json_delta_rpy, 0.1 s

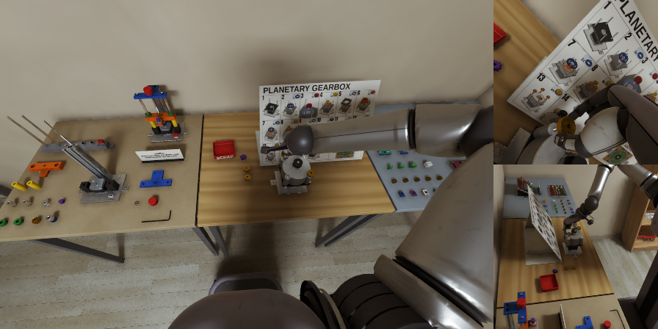R 508 -162 143, 0 0 -100, 98 -20 0, 12, tips 13 21 104, 13 54 105, 6 37 55, -8 35 49. Base. Camera 121 -7 669, 55 -4 -83, -7 -100 0

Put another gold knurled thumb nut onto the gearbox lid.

{"arm": {"position": {"x": 1.6, "y": 0.1, "z": -3.8}, "grip": 0.00}}
